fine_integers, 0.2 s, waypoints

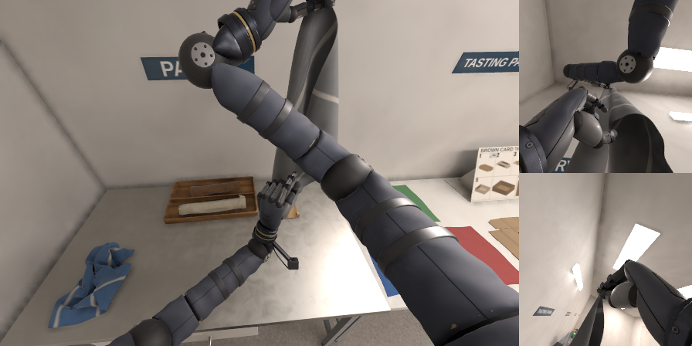R 570 -149 1651, 36 -92 -18, 6 -17 98, 0, tips 13 48 122, 23 51 126, 4 49 125, -13 47 122, -27 49 109. L 503 -135 1303, 61 -64 47, 33 -34 -88, 24, tips 15 -19 125, 15 -74 125, 6 -44 75, -10 -40 66, -21 -39 60. Base. Head -6 40. Camera 135 -8 1650, 76 -7 -64, -10 -100 0
57050,-14935,165087,17271,3227,2723,0,1312,4828,12246,2307,5058,12580,387,4942,12528,-1274,4722,12187,-2728,4925,10871,50292,-13511,130348,-5056,12518,-20930,2445,1537,-1943,12454,1523,-7410,12549,614,-4366,7459,-987,-3984,6584,-2092,-3943,5972,0,0,0,-977,6989

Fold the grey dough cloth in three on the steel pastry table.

57037,-14947,165097,17270,3220,2721,0,1847,7239,11033,1879,3235,11796,452,4183,12095,-1272,4781,12183,-2734,4919,10871,50482,-13606,130377,-5037,12548,-20963,2480,1519,-1902,12443,1463,-7466,12548,681,-4376,7432,-994,-4025,6554,-2142,-3948,5989,18,0,-2,-971,6987
